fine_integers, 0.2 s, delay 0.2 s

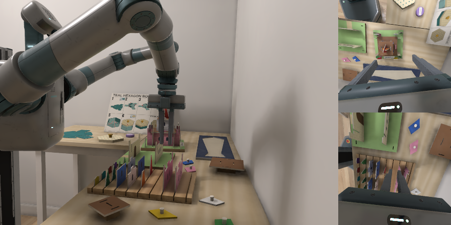R 528 -85 139, 0 1 -100, 96 -27 0, 19. L 599 442 288, 0 0 -100, 0 100 0, 128. Base. Camera 429 -990 340, 12 99 -11, 99 -11 3
52788,-8464,13862,-25007,-18979,-100,1852,59881,44232,28809,9,31405,-75,12800,0,0,0

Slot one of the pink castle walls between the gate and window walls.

52885,-16303,12326,-25087,-18892,-53,1852,59858,44199,28831,9,31405,-63,12800,0,0,-1
